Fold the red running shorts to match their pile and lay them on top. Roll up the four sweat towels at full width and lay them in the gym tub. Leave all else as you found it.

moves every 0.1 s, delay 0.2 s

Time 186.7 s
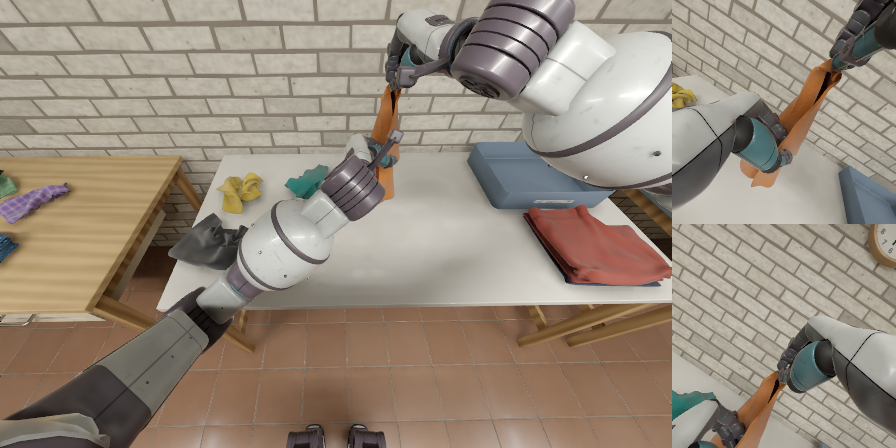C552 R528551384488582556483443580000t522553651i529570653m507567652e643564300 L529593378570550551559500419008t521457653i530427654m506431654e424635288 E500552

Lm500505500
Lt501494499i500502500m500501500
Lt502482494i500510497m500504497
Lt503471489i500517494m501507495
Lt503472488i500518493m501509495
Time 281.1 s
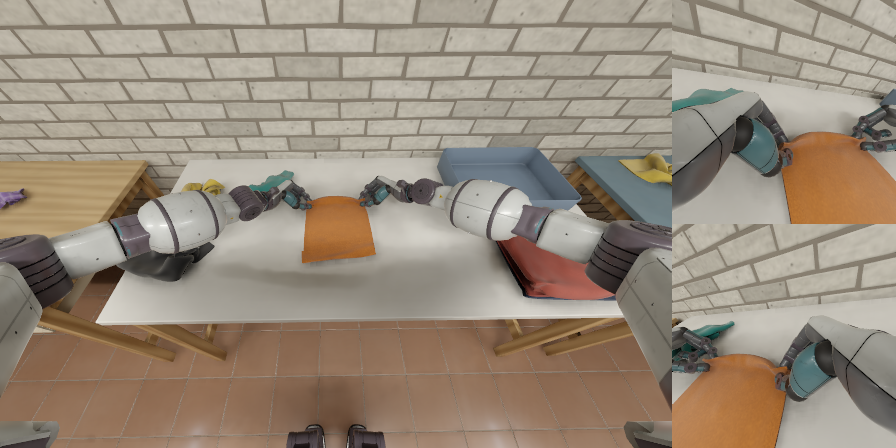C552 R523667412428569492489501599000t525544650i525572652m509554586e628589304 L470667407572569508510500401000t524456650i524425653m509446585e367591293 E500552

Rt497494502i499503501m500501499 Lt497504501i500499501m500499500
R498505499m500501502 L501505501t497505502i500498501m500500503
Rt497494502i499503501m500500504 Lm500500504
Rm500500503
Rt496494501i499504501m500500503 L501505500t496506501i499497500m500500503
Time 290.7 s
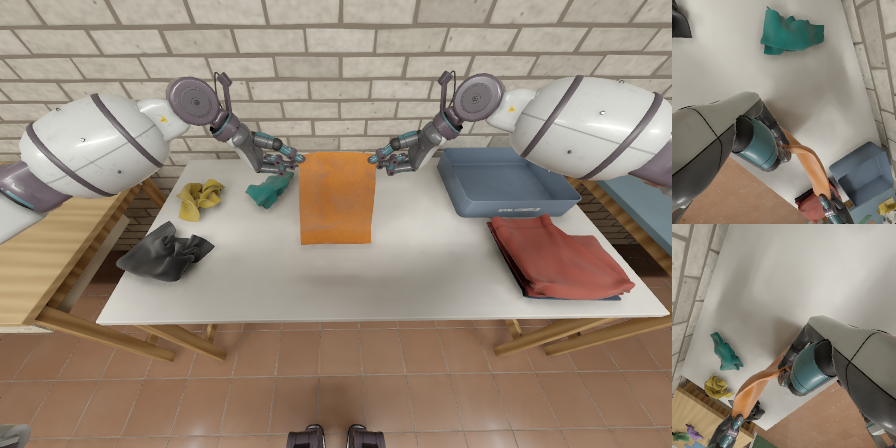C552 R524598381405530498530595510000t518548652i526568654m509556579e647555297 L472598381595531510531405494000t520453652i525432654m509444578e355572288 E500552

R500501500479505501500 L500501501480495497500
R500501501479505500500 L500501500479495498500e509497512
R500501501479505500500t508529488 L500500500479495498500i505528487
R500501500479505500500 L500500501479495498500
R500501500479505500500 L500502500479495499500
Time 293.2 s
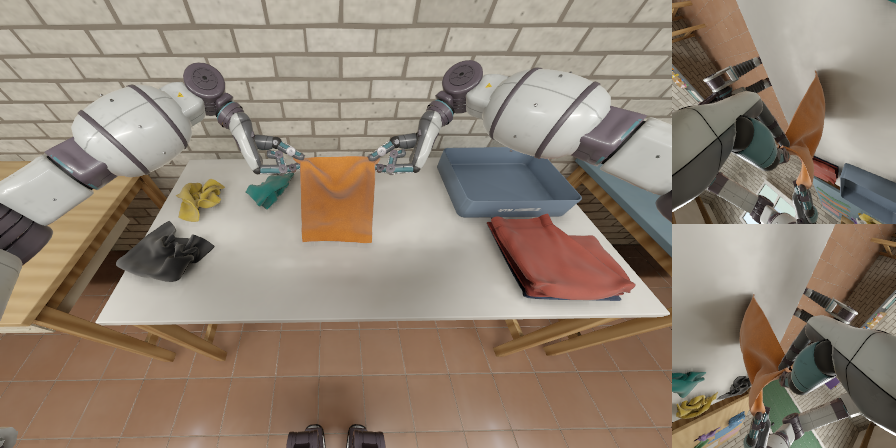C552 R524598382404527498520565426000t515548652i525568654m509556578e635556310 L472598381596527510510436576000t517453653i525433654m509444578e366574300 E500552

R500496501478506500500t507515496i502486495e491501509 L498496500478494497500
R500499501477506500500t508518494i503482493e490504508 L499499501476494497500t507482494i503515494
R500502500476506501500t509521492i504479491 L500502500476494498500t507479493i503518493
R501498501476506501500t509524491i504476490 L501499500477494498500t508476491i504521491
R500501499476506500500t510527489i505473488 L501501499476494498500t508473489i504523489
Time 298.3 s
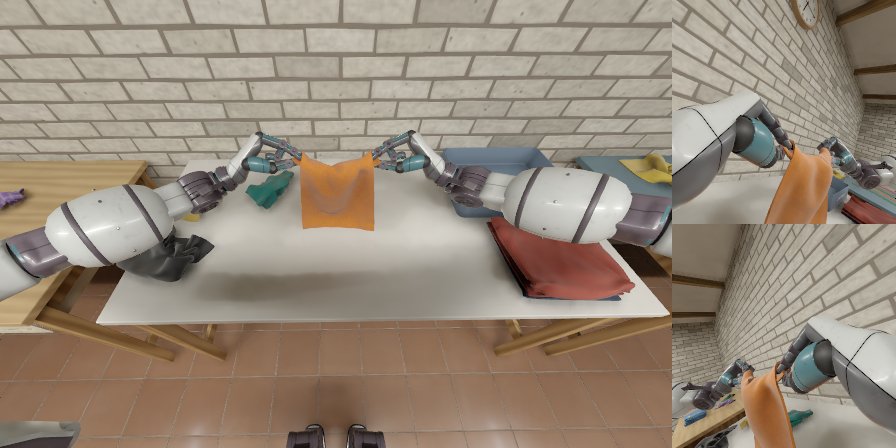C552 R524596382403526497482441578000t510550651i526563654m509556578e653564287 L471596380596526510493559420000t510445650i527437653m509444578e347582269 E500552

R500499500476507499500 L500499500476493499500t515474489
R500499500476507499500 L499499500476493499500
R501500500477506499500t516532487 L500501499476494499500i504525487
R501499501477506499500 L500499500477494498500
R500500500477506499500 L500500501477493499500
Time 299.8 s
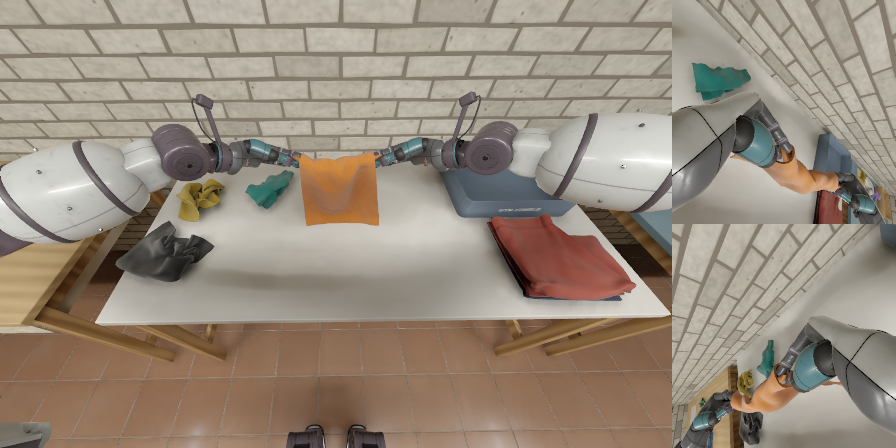C552 R524596381403525498513557581000t507555649i527558652m509556578e656542286 L471596380596526512525443422000t507442648i527444651m509443578e344570272 E500552

Rt516510498i501493497 Lt515495500i500499500m500501499
Rt515509499i500494498 Lt515496501i500498501
Lm500501500
hold
hold
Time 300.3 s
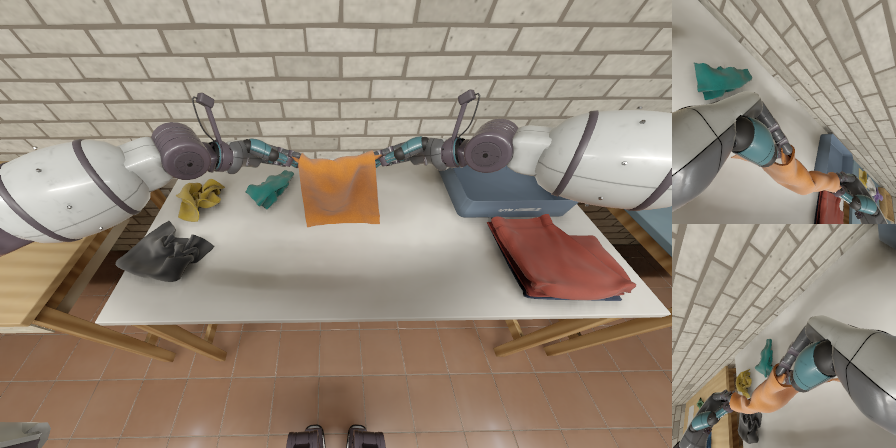C552 R524596381403526498514558580000t507555650i527558652m509556578e656542286 L471596380596526511525442422000t508439648i528447649m509443578e345570272 E500552

Rt515511498i501493497m500500501
hold
hold
hold
hold
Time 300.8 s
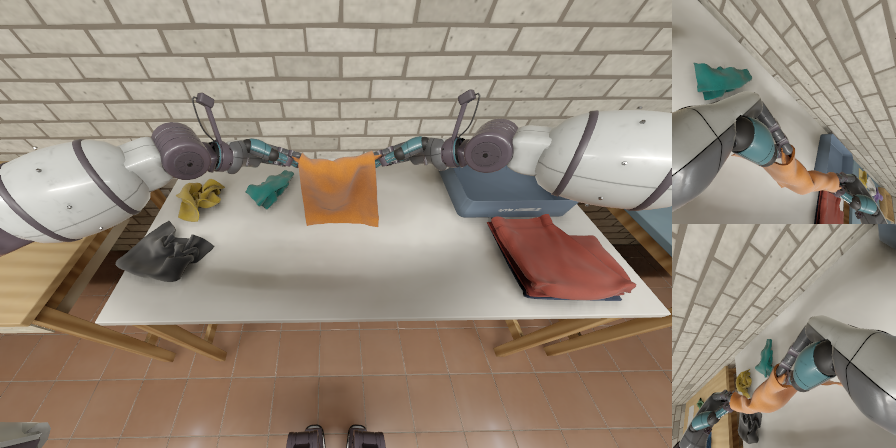C552 R524596381403526498514558580000t507555650i527558653m509557578e656542286 L471596380596526511525443422000t508439648i528447649m509443578e345570272 E500552

hold
hold
hold
Rm500499500
hold
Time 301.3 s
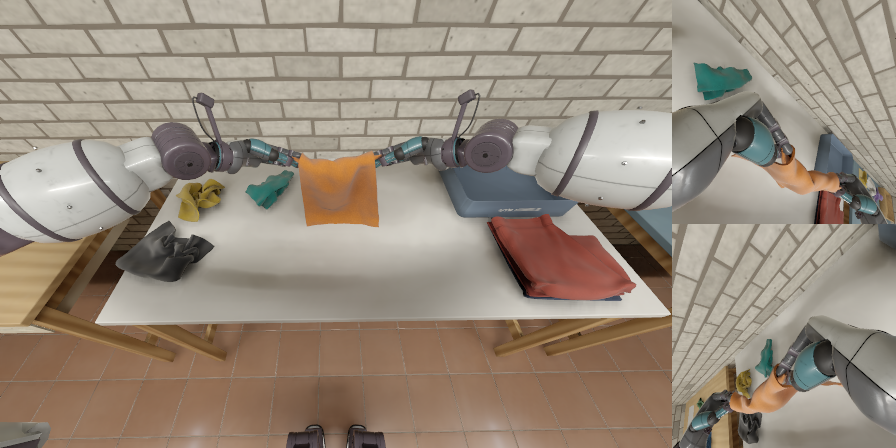C552 R524596381403526498514558580000t507555650i527558653m509557578e656542286 L471596380596526511525443422000t508439648i528447649m509443578e345570272 E500552

hold
hold
hold
R501495501511499502500 L500495500510501499500
R501490501521498503500 L500490500520503498500
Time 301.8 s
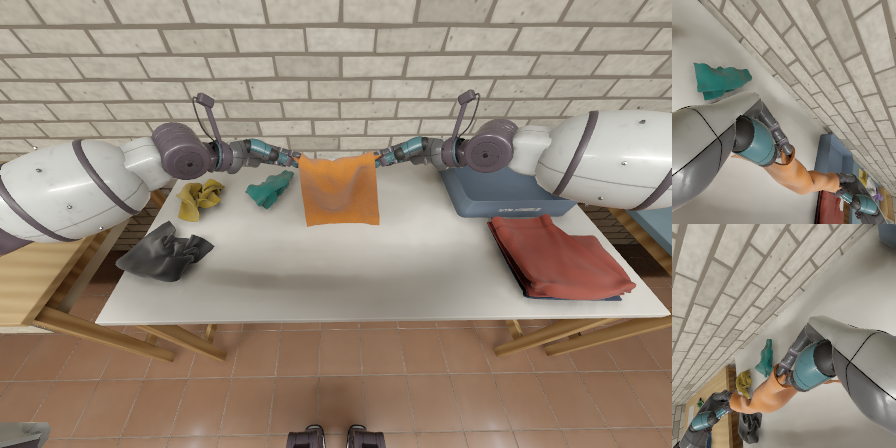C552 R524596381403526498514558580000t507555650i527558653m509556578e656542286 L471596380596526511525443422000t508439648i528447649m509443578e345570272 E500552

R500490498521498503500t515512497i501492496e505519488 L501490499521503498500t515495500i500501500
R499491498517499503500t516515496i502488495e504522489 L500491499518502498500t515491498i500504498
R500493499515499503500t516518494i502485493e503527489 L500493499515502498500t515488497i501507497
R501495499514499503500t516521492i502483491e503534487 L499496500514502499500t516485495i502510495
R501494500514499503500t516525490i502481489e501537486 L499494500514501499500t516482493i502512493
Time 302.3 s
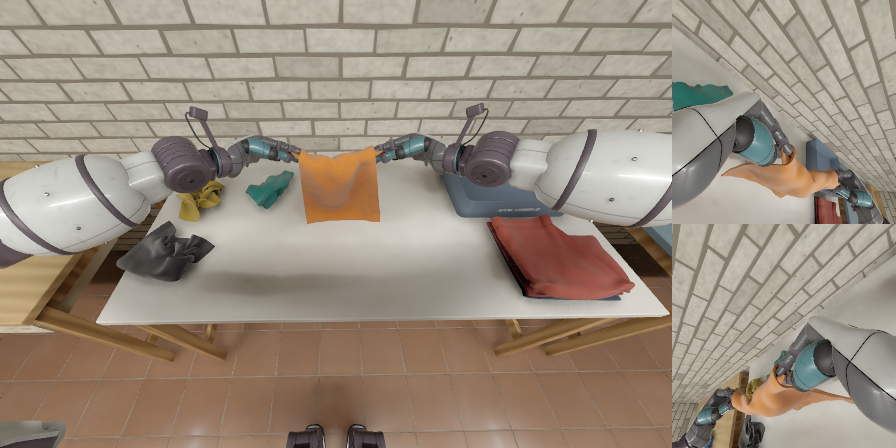C552 R524592382403522502510533594000t507555650i527558652m509556578e658549282 L471592381597522514521466408000t508440648i528448650m509443578e343574268 E500552

R501494500514499503500t516527489i502478488e499538487 L500494499514501498500t516479491i502515491m500501500
R501494500514500503500e498538487 L500494499513501498500i503515491
R501495499513500503500e496539487 L499496500513501498500
R500493500514500503500e494541486 L500494501514501498500t515482493i502511493
R501494500515500503500t515520492i502488493 L500494500515501499500t515483494i502510494
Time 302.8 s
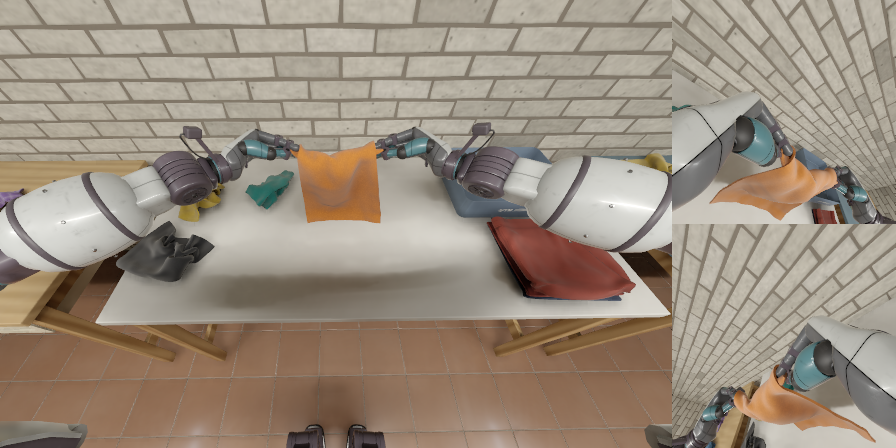C552 R524588381402517506507507600000t508560648i528551650m509556578e658569275 L471588380597517517518492402000t509437647i528451648m509442578e345582263 E500552

R501495500516500503500t514517493i502493495 L500494500516501499500t515482493i502511494
R501493500517500503500 L500493500517501498500t515484494i502510495
R500491500521501503500 L500492500521501498500t515482493i502512493
R500490500526501503500i501495497e475556487 L499490500525500498500
R501491500528502503500e472554489 L499490500528500498500
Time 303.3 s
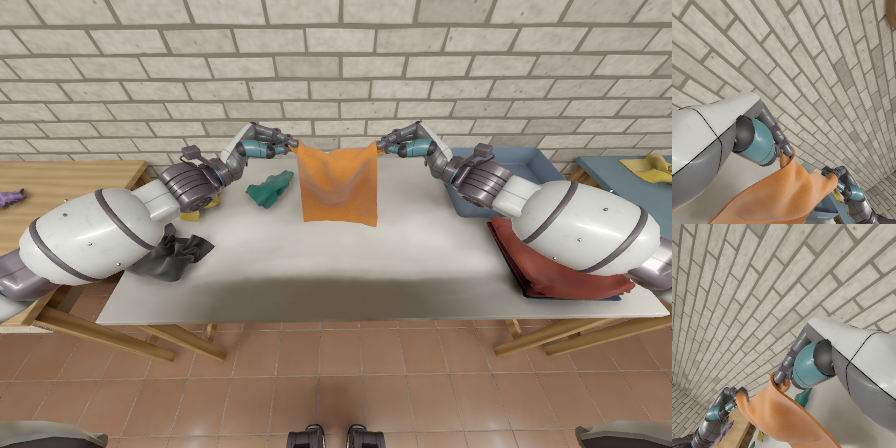C552 R524584382401511509506478597000t511565646i529542645m509558578e652591268 L471584380598511518516522404000t509437647i528451648m509442578e350596259 E500552

R502489500528502504500e469549493 L500490500529500498500
R501490500529502503500 L500490501529499498500
R500491500529502502500 L500490501529499498500i502510494e531535503
R500492500528503502500 L500492500528499499500e531530507
R500492501528503502500 L501492500528499499500e529525511
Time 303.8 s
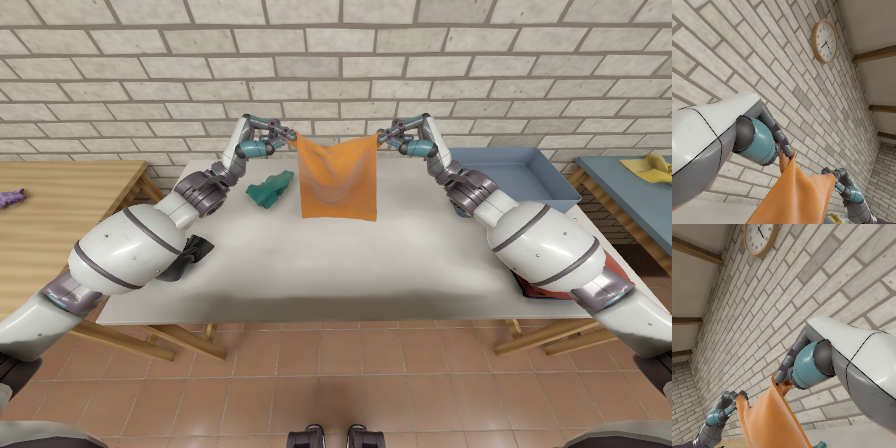C552 R524578382401501515510433573000t511565646i529542645m509558578e638614265 L471577380598501522516567427000t510436647i528452647m509442578e364616258 E500552

R500492500529503501500 L500492501528498499500e528519514
R500494500529503500500 L500493501528498500500e527515517
R500494501528503499500 L501493501529498501500e525511519
R499496501528503499500 L501496501528497501500
R499496501528503498500 L500495501528497502500
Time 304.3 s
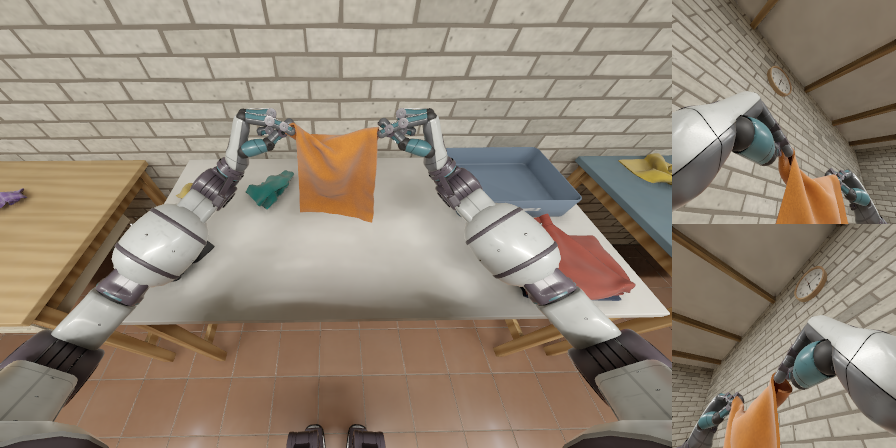C552 R525573381402491518515407533000t511565646i529542645m509558578e626624269 L471573380597492523516593466000t510436647i528453647m509442578e375624263 E500552

R499498500522502498500 L500497500522498502500
hold
R500500500502500500500 L501499500
Lt514488496i501504498
Rt512511496i501499500m500499498 Lt513495499i500498501m500502499
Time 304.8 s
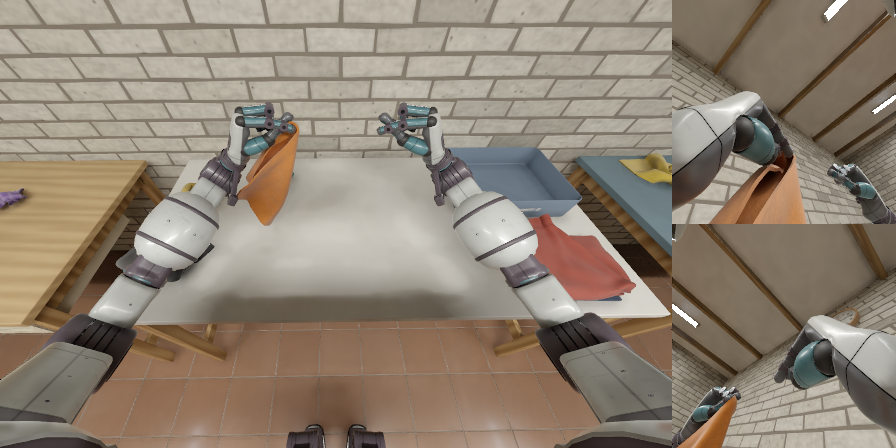C552 R524572381403486518513401494000t511565646i529542645m509558578e617626276 L471572380596486523513599506000t510435646i529454647m509442578e383626271 E500552

Rt511504499i500506503m500501498 Lt512500502i498492504
Rt510497501i499512506m500501497 Lm500502500
Rt509490504i498518508m500501497 L500500500
Rt508487505i498521509m500498499 Li499493503
Rt507488505i499518507m500497503
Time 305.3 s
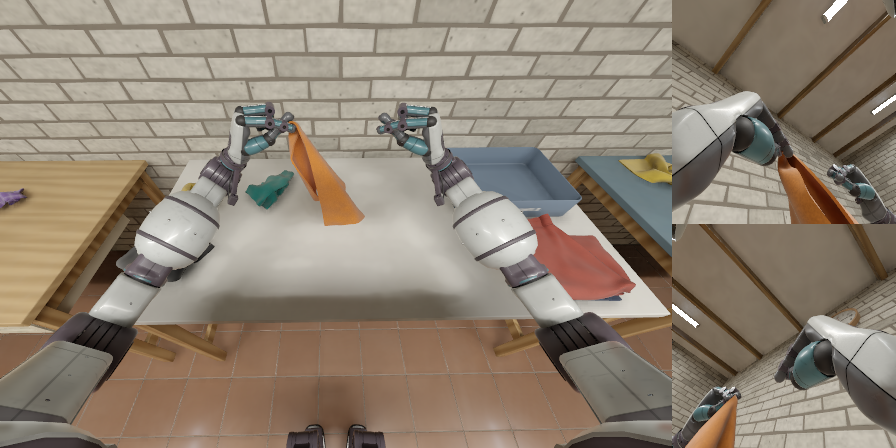C552 R524571381403486519513401494000t512565646i529544646m509559577e617626277 L471571380596486523513599506000t510436647i528454647m509442578e383626272 E500552

Rm500497506
Rt506491504m500498507
Rt506491503i501512505m500499505
Rt505491503m500499503
Rm500499502
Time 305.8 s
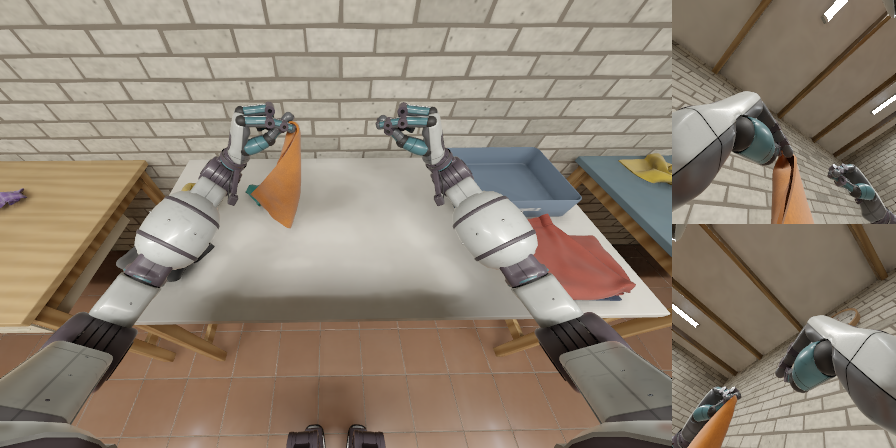C552 R524571382403486518513401494000t513559648i528554651m509555581e617626277 L471571380596486523513599506000t510435647i529454646m509441578e383626272 E500552

hold
Rt502503498i501496498m500500501
Rt503517493i503482492
Rt504527488i504472486m500501498
Rt503519492i498481490m500500496
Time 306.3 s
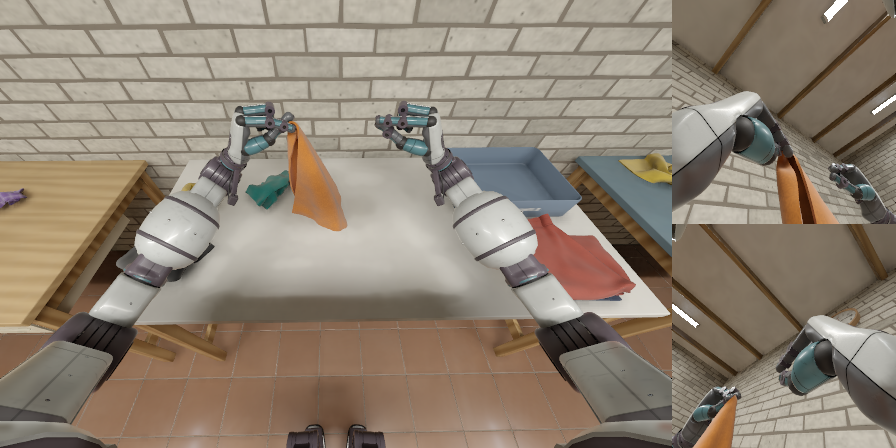C552 R524571382403486518513401494000t518551650i529565655m509554585e617626277 L471571380596486523513599506000t510435647i529454646m509441578e383626272 E500552

Rt502503499i499498499
Rt505496502i503504503m500500496
Rt505490504i503511505
Rt503489504i500512504m500500497
Rt502490504m500500501
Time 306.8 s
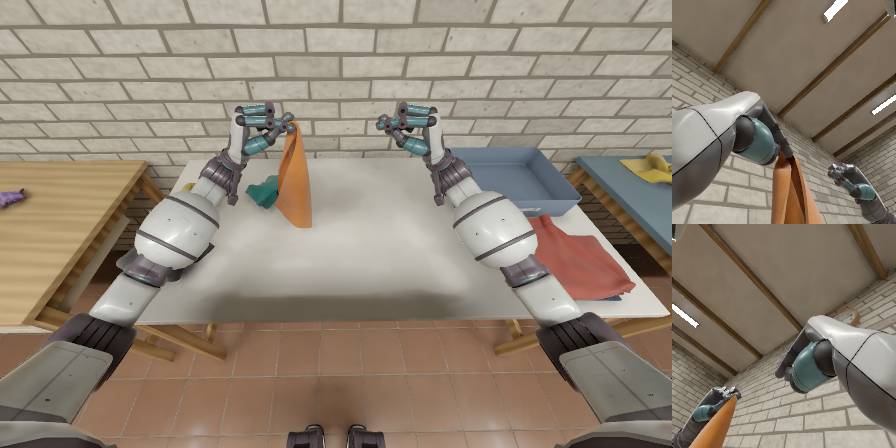C552 R524571382403486518513401494000t514562646i530553651m509555582e617626277 L471571380596486523513599506000t510435647i529454646m509441578e383626272 E500552

Rm500500503
Ri501509503m500499504
Rt502494502m500499503
Ri501508502m500500502
Rt501500499i501502500m500500502
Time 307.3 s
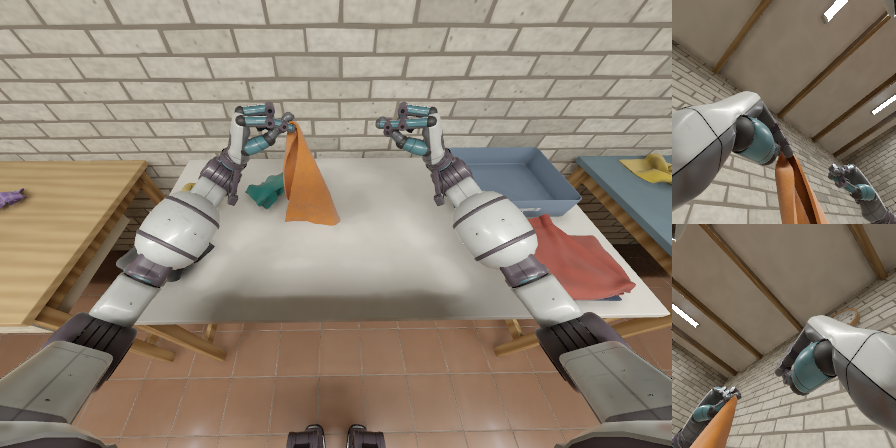C552 R524571382403486518513401494000t514555648i530558653m509555582e617626277 L471571380596486523513599506000t510435647i529454646m509441578e383626272 E500552

Rt503514495i502488495
Rt505525490i504478489m500500499
Rt505522491i501483491m500500496
Rt504509497i503496498
Rt505500500i505506503m500500496
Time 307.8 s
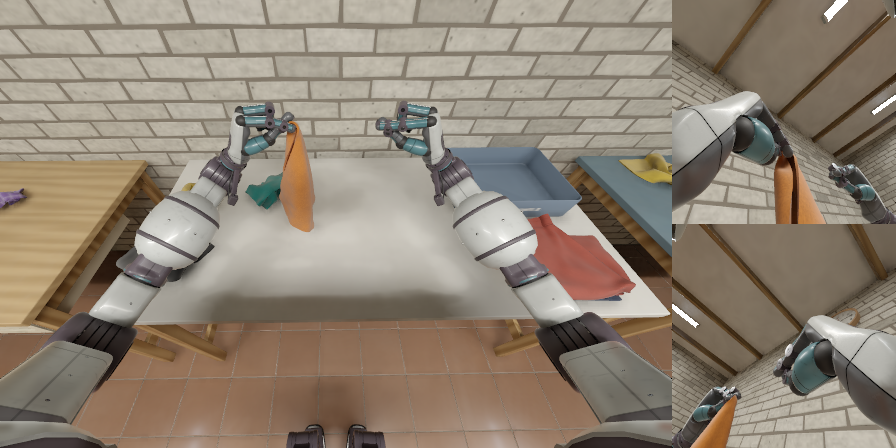C552 R524571382403486518513401494000t514559647i530552651m509555585e617626277 L471571380596486523513599506000t510435647i529454646m509441578e383626272 E500552

Rt504493503i504512505m500500497
Rt501489504i499515506m500500497
Ri499511504m500501500
Rt501494502m500500503
Rt502507498i500491497m500499505
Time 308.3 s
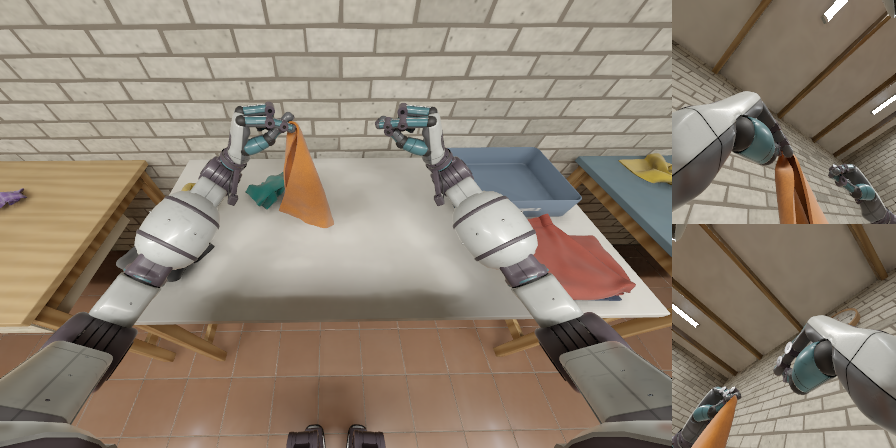C552 R524571382403486518513401494000t515557648i532560654m509555579e617626277 L471571380596486523513599506000t510435647i529454647m509441578e383626272 E500552

Rt504520493i499477490m500499503
Rt506528489i502472485m500500499
Rt506520492i505479490m500500496
Rt508511496i506491496
Rt506500500i504505503m500500497
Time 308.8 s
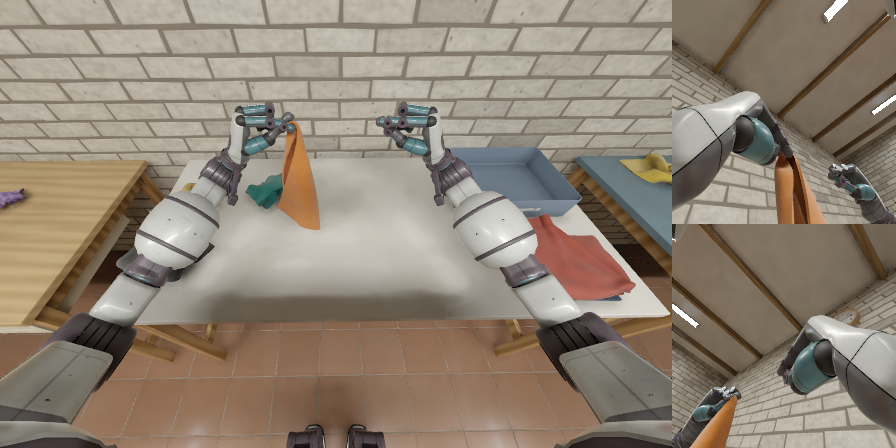C552 R524571382403486518513401494000t512558648i526557652m509555583e617626277 L471571380596486523513599506000t510435647i529454647m509441578e383626272 E500552

Rt505494503i503511505m500500497
Rt502490504i499514506m500501497
Rm500500501
Rt502493502m500499504
Rm500499505
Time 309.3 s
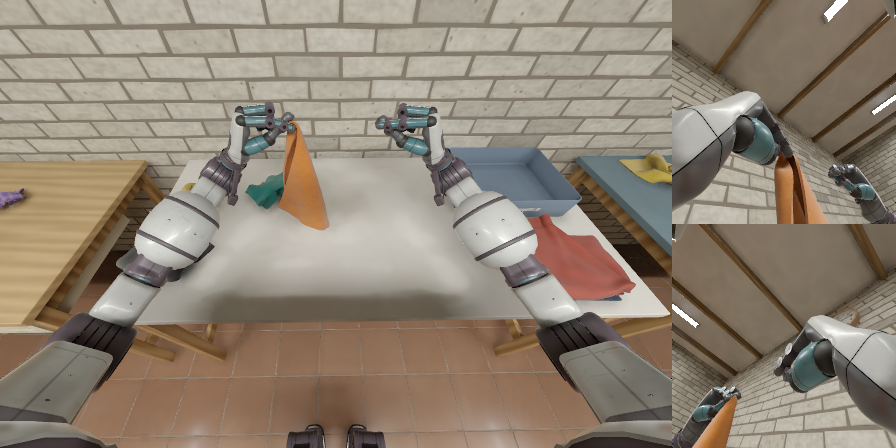C552 R524571382403486518513401494000t515559648i531558654m509556578e617626277 L471571380596486523513599506000t510435647i529454647m509441578e383626272 E500552

Rm500499504
Rm500500503
hold
hold
Ri500502501m500500501
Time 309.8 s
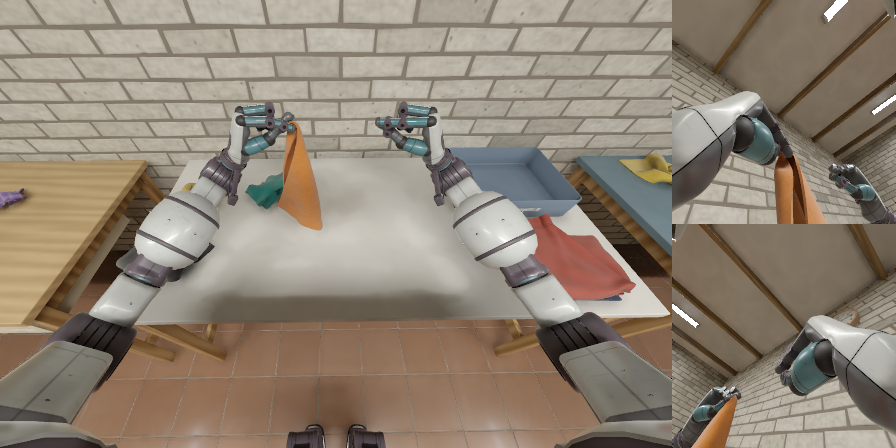C552 R524571382403486518513401494000t515553650i530562655m509554584e617626277 L471571380596486523513599506000t510435647i529454647m509441578e383626272 E500552

hold
Rt502504500i501497499m500500501
Rt503516495i503484494
Rt504526488i504473487m500500498
Rt503520491i499480491m500500496
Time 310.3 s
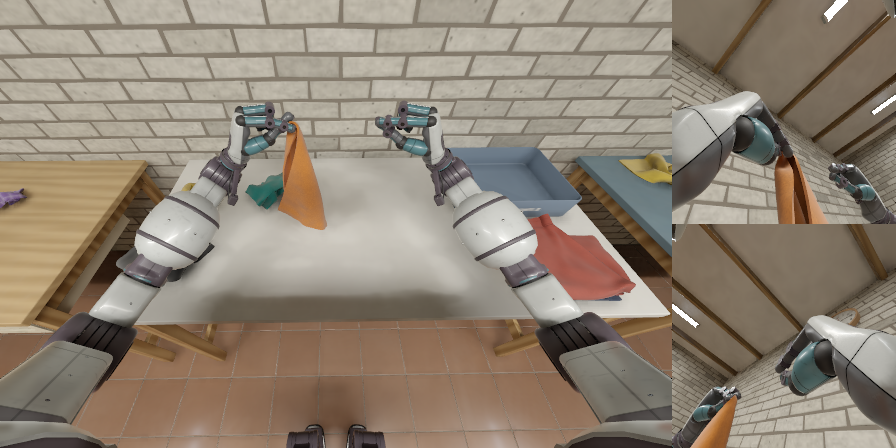C552 R524571382403486518513401494000t516554650i531563655m509555585e617626277 L471571380596486523513599506000t510435647i529454647m509441578e383626272 E500552

Rt502504499i500498499
Rt504499502i504501501m500500496
Rt504492505i504508503
Rt503490505i500512504m500500497
Rt502491504m500499502
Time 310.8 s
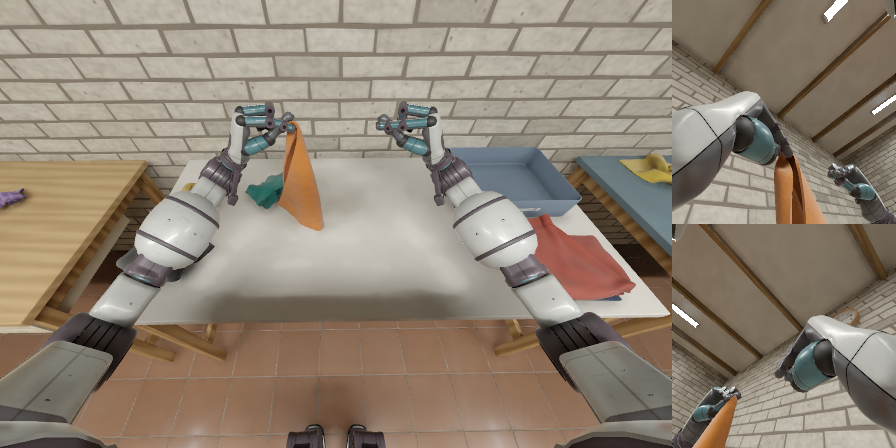C552 R524571382403486518513401494000t514561647i531553651m509556581e617626277 L471571380596486523513599506000t510435647i529454647m509441578e383626272 E500552

Rt502493503i500510503m500499506
Rt502494502m500499508
Rm500500507
Rt502497501m500500505
Rt501499500i500505501m500500504
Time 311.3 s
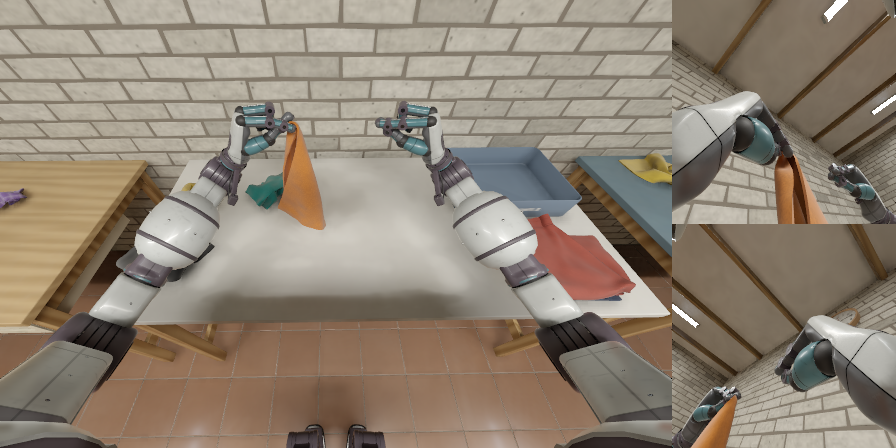C552 R524571382403486518513401494000t514553652i530560654m509554586e617626277 L471571380596486523513599506000t510435647i529454647m509441578e383626272 E500552

Rt502503499i501501500m500500502
Rt502507498i501498499m500500499
Rt502512496i502494497m500500496
Rt502508498i501498499
Rt502502500i500504501m500500496
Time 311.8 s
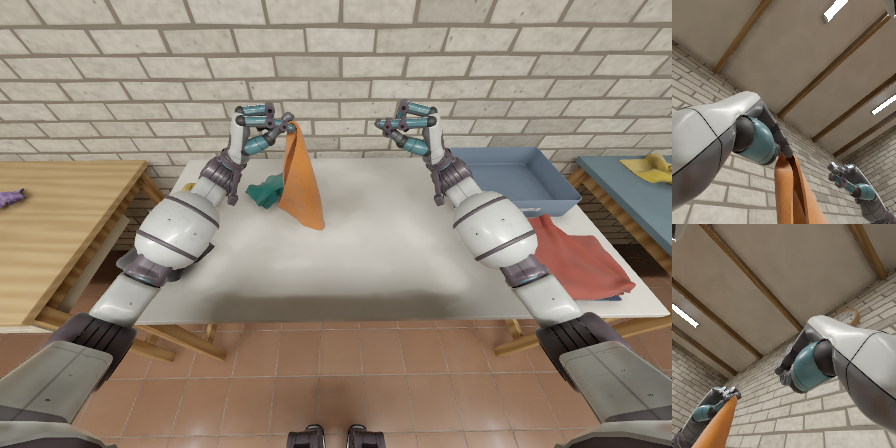C552 R524571382403486518513401494000t515552652i531558653m509554590e617626277 L471571380596486523513599506000t510435647i529454647m509441578e383626272 E500552

Rt502497501i499509503m500500496
Rt501495501i499511503
Rm500500502
Rt502497501i501508502m500500505
Rt502499501i501506502m500500505
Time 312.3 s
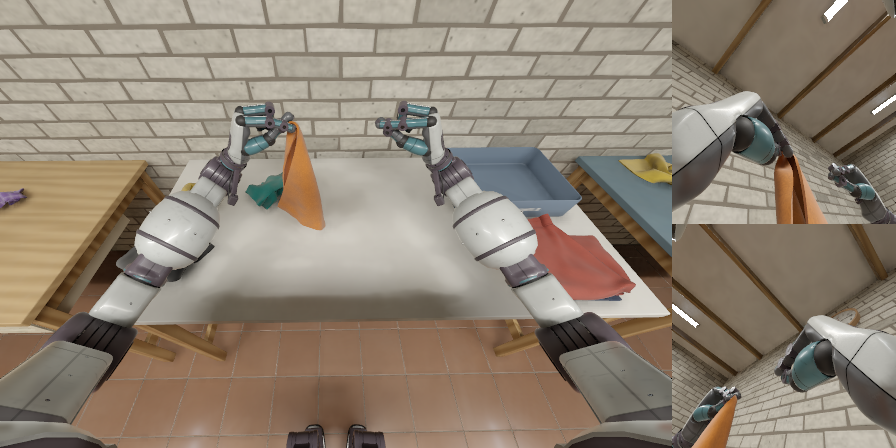C552 R524571382403486518513401494000t514554651i530558653m509554585e617626277 L471571380596486523513599506000t510435647i529454647m509441578e383626272 E500552

Ri501505501
Rt502502500i501503501
Rt502505499i501498499
Rt502508498i501496498m500500499
Rt501506499i500498499m500500498
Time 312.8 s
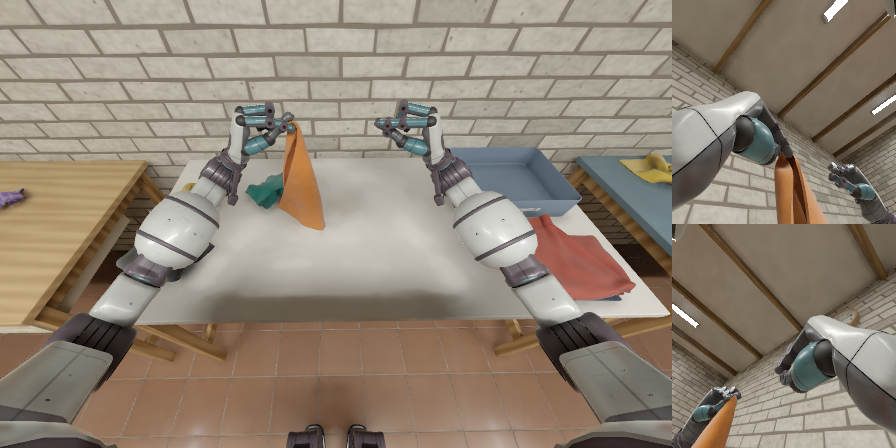C552 R524571382403486518513401494000t515551652i531561654m509554590e617626277 L471571380596486523513599506000t510435647i529454647m509441578e383626272 E500552

Rt501501500i499504501m500500496
Rt502496501i499509503m500500498
Rm500500502
Rt502497501m500500504
Rt502506499i500496499m500500504
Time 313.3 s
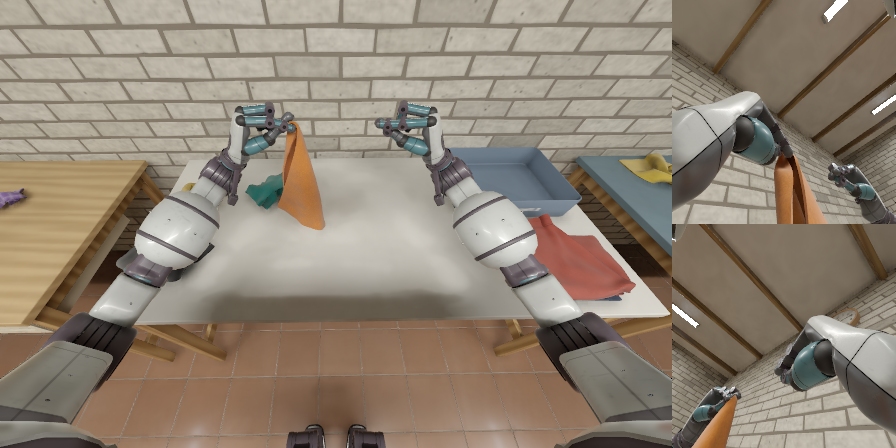C552 R524571382403486518513401494000t515552652i530561655m509554587e617626277 L471571380596486523513599506000t510435647i529454647m509441578e383626272 E500552

Rt503519493i501481492m500500499
Rt505526489i502474488m500500496
Ri499481490
Rt504510496i499494497m500500496
Rt505503500i503498500m500500496
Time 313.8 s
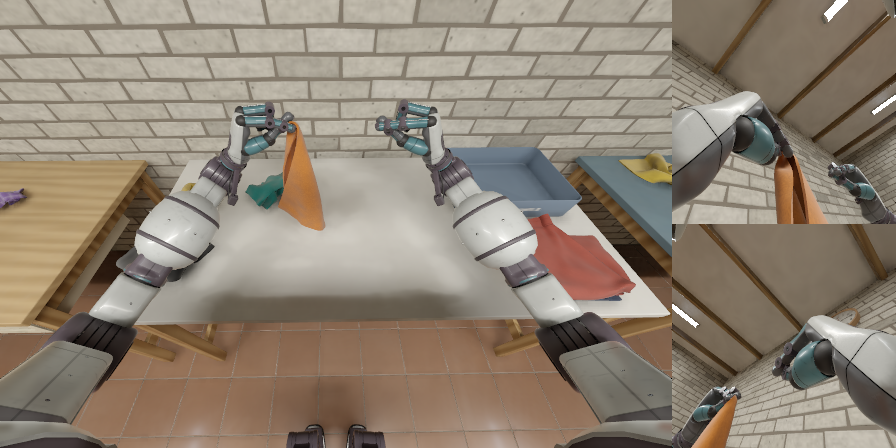C552 R524571382403486518513401494000t517563648i532552651m509554589e617626277 L471571380596486523513599506000t510435647i529454647m509441578e383626272 E500552

Rt505496502i503505503
Rt501491503i497511504m500500496
Rt501489504i497512504m500499497
Ri499509503m500499502
Rm500499506
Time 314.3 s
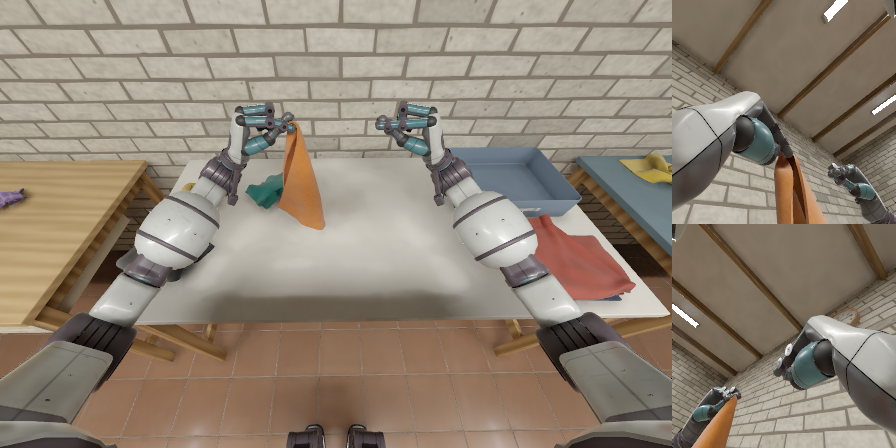C552 R524571382403486518513401494000t515560649i531556653m508555584e617626277 L471571380596486523513599506000t510435647i529454647m509441578e383626272 E500552

Ri500504501m500499507
Rt501502499i500497499m500500505
Rt501508497i501493497m500500501
Rt501499500i500503501m500500501
Rt501503499i500501500m500500498
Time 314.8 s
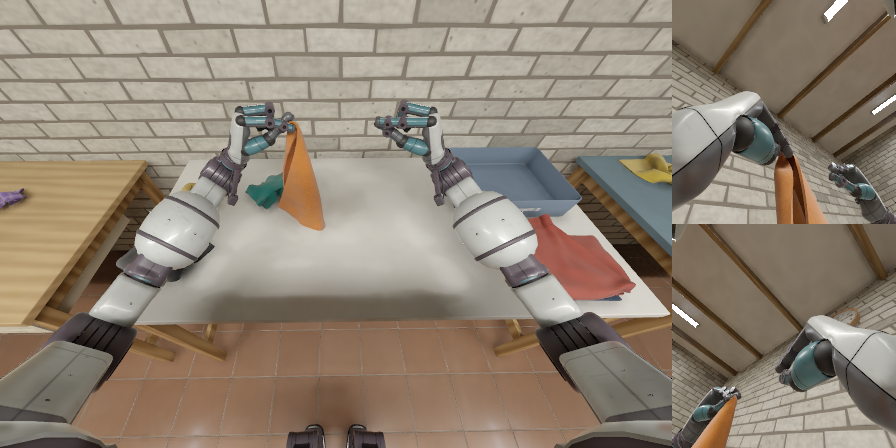C552 R524571382403486518513401494000t516551652i530563655m508554590e617626277 L471571380596486523513599506000t510435647i529454646m509441578e383626272 E500552

Rm500500497
Rt502515495i502487495m500500496
Rm500500496
R502500500504501499500t502508497i500490496m500500499 L500497500502499502500
R505500500509501498500t501496501i497503501m500500503 L500492499505499504500
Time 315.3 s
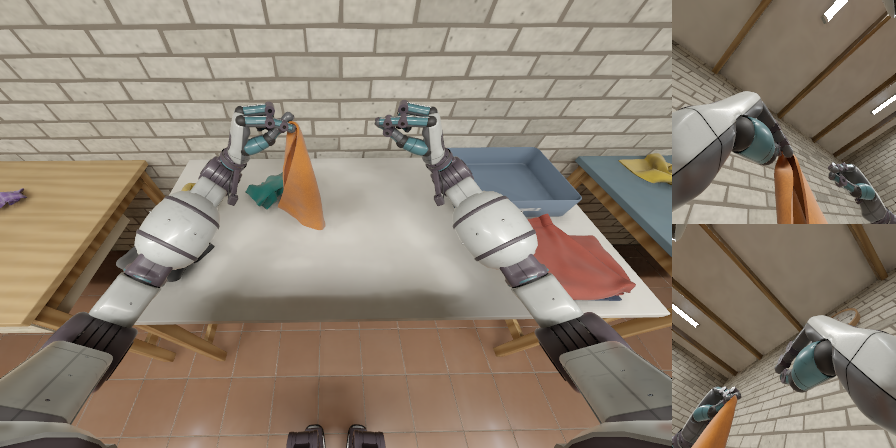C552 R524571382403486518513401494000t516555651i532561654m508554587e617626277 L471571380596486523513599506000t510435647i529454646m509441578e383626272 E500552

R506500500513501497500t501486504i495515504m500501504 L501488499507499506500
R506501500515502496500i496518505m500502504 L501487500508499508500
R506501500517502496500t501486503i498514503m500500505 L501485501509500509500
R506500500518502496500t501494501 L501483500510501510500t512498501i499495503
R506500501518502496500t501495500i499502499m500499502 L501482500511501511500t512499501i499494503
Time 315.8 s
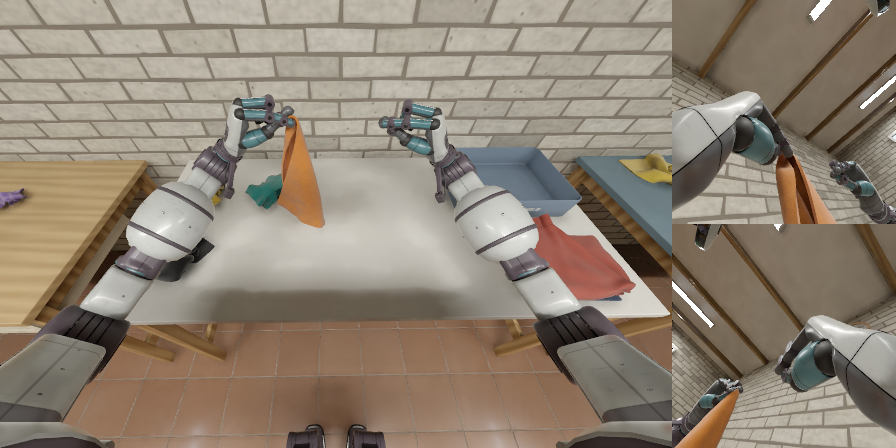C552 R527571381403486519509403476000t515553651i530565655m508555590e616625280 L471567380597492523504599515000t510435647i529454647m509441578e380622275 E500552

R507500501518502496500t502499501i498502500 L501481500512501512500t512496500i499497502
R507499500519502495500t503496501i498503500 L501481500513502513500t513493498i500499500
R507500500520503495500t502498501i498502500 L501480501514503513500t513490497i500503499
R507499500521503495500t501495500i498504500 L502480501515504513500t513487495i501506497
R506501500521503495500t501500500i498501500 L502480501515505513500t514484493i502508495
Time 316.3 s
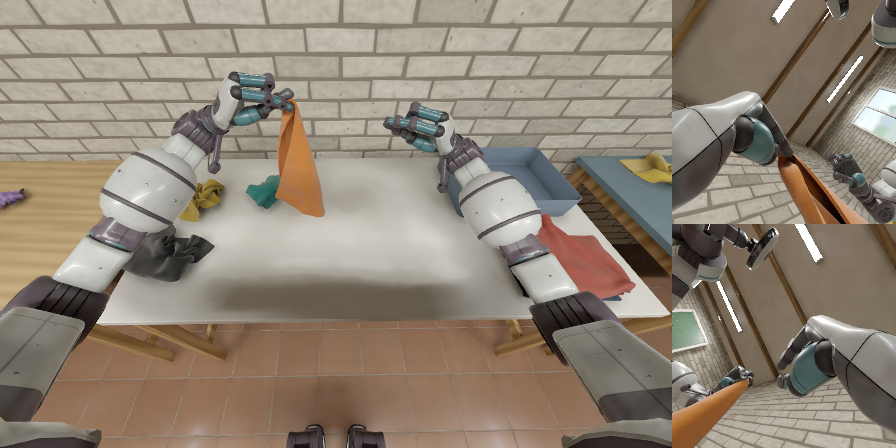C552 R530571382403486519502417444000t518544653i528572656m508555593e615621287 L472558380597508522484592535000t510435647i528454647m509442578e374608284 E500552

R506500500522502495500t501497500i498503500 L502480500515505513500
R506500500522502494500t501500500i499500500 L502481500515505513500
R506499501522503494500t501496500i499503500 L502482500515506513500
R507500500522503494500t501500500i499499499 L502482500515507513500
R507499500523503494500t501497500i498503499 L502485501514507512500
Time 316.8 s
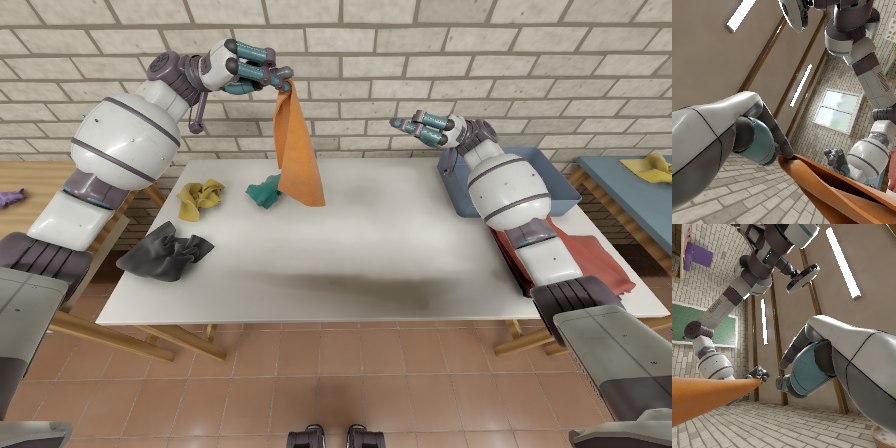C552 R534571382403485518491450414004t520541653i525576655m508555593e615615294 L473547380594527518468570563000t511434646i529455646m509442578e372589299 E500552

R506499500524503495500t501500500i499500500 L502486501514508511500
R505500500524503495500t500496500i499504500 L502488501514508510500
R505500500523504494500t500499500i500501500 L502489500513508510500
R506499500523504494500t500496500i499504500 L502491500513507510500
R506499500524503494500t501500500i500501500 L502490500513508509500
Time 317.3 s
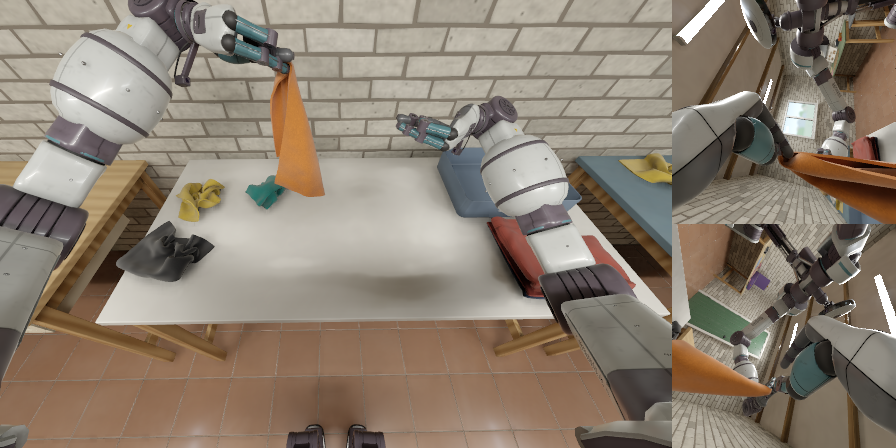C552 R537571382403485518484489402007t521538653i523578655m508555593e617611296 L474541380590541515466546582000t511434646i529455646m509442578e375577308 E500552

R505499500524503494500t500496500i499504500 L501490500513509508500
R504500500524504494500t500499500i500501500 L502491500512509508500
R504500500524504494500t500496500i499504500 L502492501512509509500
R504499500524504494500t501500500i500501500e507499494 L502491500512509509500
R504499500524504494500t500496500i499504500 L502491500512509508500
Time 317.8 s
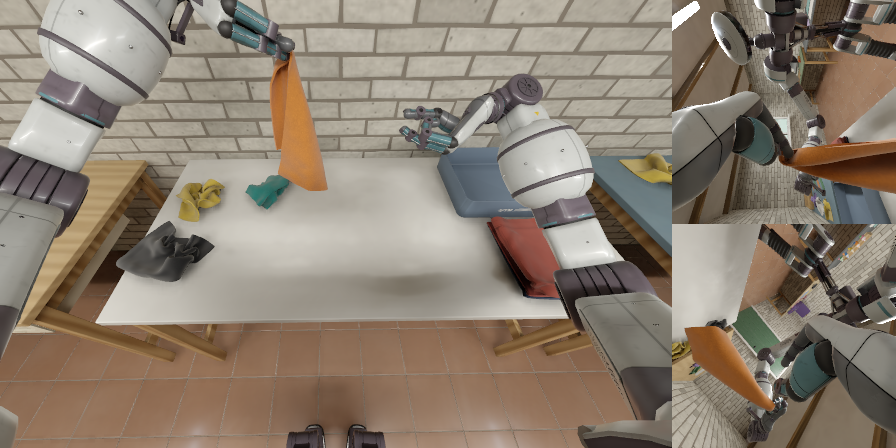C552 R540571382403485518478535409013t521534653i523581655m508555593e622607295 L474537380585551512474521594000t511434646i529456646m509442578e381565316 E500552

R503501499523504495500t500499500i500501500 L502492500512510507500e509476510
R503500500523503495500t500496500i500503500 L502492500512510507500e506470508
R503500500523503494500t500494500i499506500 L501491500512510508500e503466505
R502498500523504495500t500492500i499508500 L501492500512510508500e502465504
R501501499523504495500 L501494500511511507500e502467503
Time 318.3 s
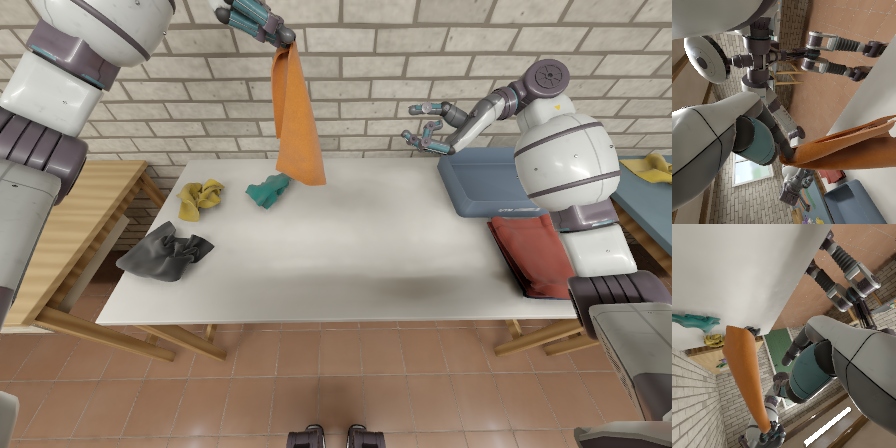C552 R541572382403486518477573435017t521532653i523584655m508555593e626607291 L475533380579560510490496599000t511434646i529456646m509442578e386552322 E500552

R501501499522504495500 L502493500511511507500e503468503
R501498500522504495500 L502492500511511507500e503468501
R500501500522504495500 L501494500511511506500e504471501
R500500500523503496500 L501494500511511506500e502468498
R500501500523503496500 L502494500511511506500e501463496
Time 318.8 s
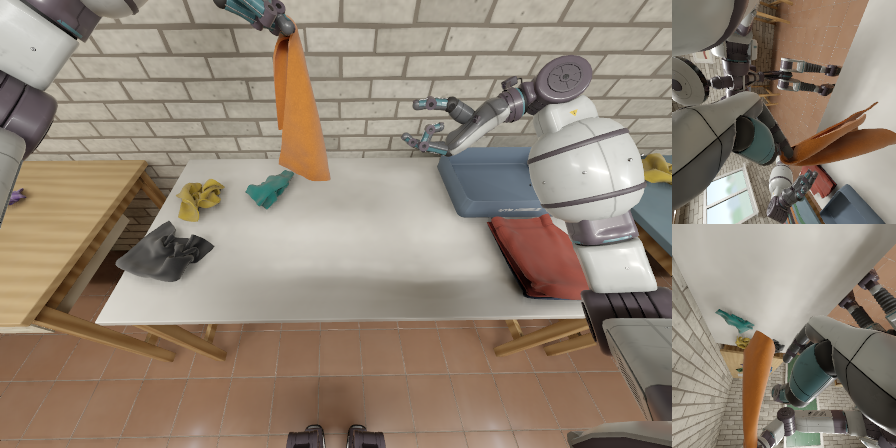C552 R542571382403486518482596478029t521524653i522592655m508555593e630610283 L476529380572569508515474595000t511434646i529456646m509442578e388532324 E500552

R500501499523504497500 L502495500511512506500i501506496e501462495
R500502499523504497500 L501496500510512506500e501465494
R500503500524504497500 L501496500510512506500e502468494
R500501500524504497500 L501495500510512506500e503470494
R500502500523504497500 L501496500510512506500e503474494
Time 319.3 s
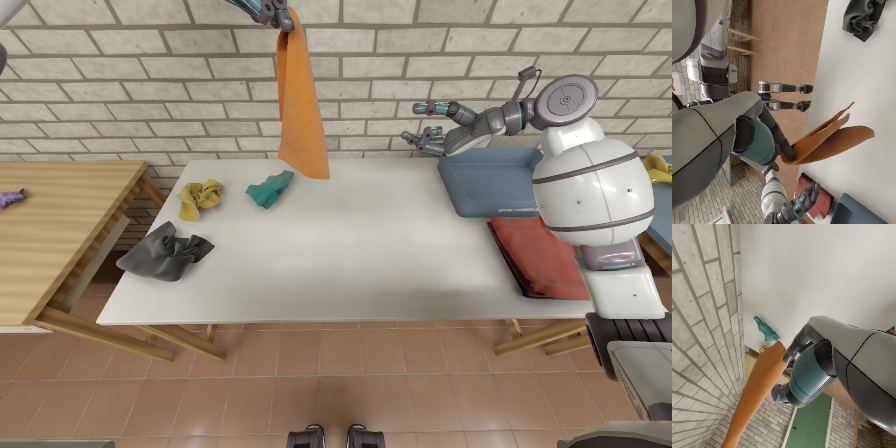C552 R542572382403485517488598518029t521524653i522592655m508555593e631615276 L476527381566574506536461585000t511434646i529456645m509442578e388517322 E500552

R500503500523504497500 L501497500510512505500e503478495
R500502500523504497500 L502497500509512505500e503482495
R499503500523504498500 L502498499509512505500e503485496
R500502500523504498500 L502499500509512505500e502482494
R500503500522504498500 L501499500509513505500t513486495e501479492
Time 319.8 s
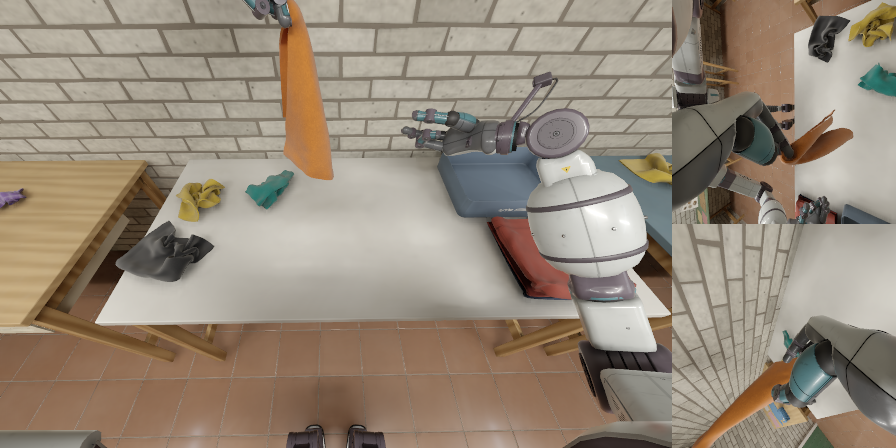C552 R542573382403483516496581559029t521524653i522592655m508555593e628624265 L476525380560580505558452566000t511434646i529456645m509442578e390504319 E500552

R500502500521504498500 L501499500510514506500t513487495i501504497e501478491
R499502500521504498500 L501498500510514505500t513485494i501506496e500476490
R500502500520504498500 L502499500509514505500e500478489
R500500500519504498500 L501498500508513504500e500477488
R499502500519504498500 L501501500507511503500e500478488
